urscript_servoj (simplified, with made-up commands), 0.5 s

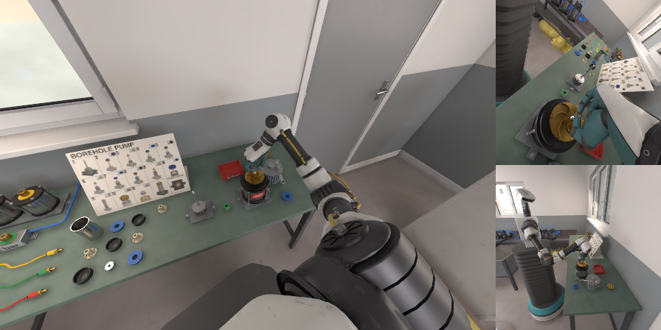R joints 25 43 95 82 -103 -62, 444 -357 187, 0 1 -100, 19 98 1, 2, tips 18 34 107, 19 57 108, 7 45 63, -10 43 56, -22 42 51. Torso joints 412. Base. Head -35 45. Camera 61 -52 716, 57 -40 -71, -57 -82 0
servoj([0.4288, 0.7528, 1.6515, 1.4233, -1.8038, -1.0875])
rq_move(249)
set_thumb([0.018, 0.034, 0.107])
set_index([0.019, 0.057, 0.108])
set_middle([0.007, 0.045, 0.063])
set_ring([-0.010, 0.043, 0.056])
set_little([-0.022, 0.042, 0.051])
set_torso([0.412])
set_base([0.000, 0.000, 0.0000])
set_head([-0.6110, 0.7855])

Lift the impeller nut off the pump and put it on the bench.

servoj([0.4335, 0.8581, 1.5607, 1.5087, -1.6471, -1.0031])
rq_move(254)
set_thumb([0.018, 0.038, 0.105])
set_index([0.019, 0.053, 0.106])
set_middle([0.007, 0.044, 0.063])
set_ring([-0.010, 0.043, 0.055])
set_base([0.000, 0.000, 0.0002])
